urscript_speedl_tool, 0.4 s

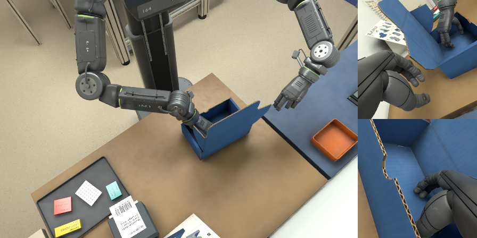R 45 923 429, 0 100 -1, 90 -1 -43, 56, tips 13 5 104, 20 73 105, 6 73 105, -8 34 56, -18 33 50. L 301 795 475, -16 98 -14, 71 21 67, 20, tips 13 -23 105, 20 -56 105, 5 -56 106, -8 -34 55, -18 -33 50. Base. Camera 938, -5 88 47, 100 6 0

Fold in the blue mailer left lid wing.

speedl(in_tool([0.000, 0.000, 0.000, 0.00, 0.00, 0.00]), a=5) # right
rq_move(91) # right
set_thumb([0.000, 0.002, 0.002]) # right
set_index([0.000, 0.000, 0.000]) # right
set_middle([-0.003, 0.003, 0.000]) # right
set_ring([0.000, 0.000, 0.000]) # right
set_little([0.000, 0.000, 0.000]) # right
speedl(in_tool([0.003, -0.094, 0.019, 0.00, 0.00, 0.00]), a=5) # left
rq_move(187) # left
set_thumb([0.000, 0.000, 0.000]) # left
set_index([0.000, 0.000, 0.000]) # left
set_middle([0.000, 0.000, 0.000]) # left
set_ring([0.000, 0.000, 0.000]) # left
set_little([0.000, 0.000, 0.000]) # left
set_base([0.000, 0.000, 0.000])
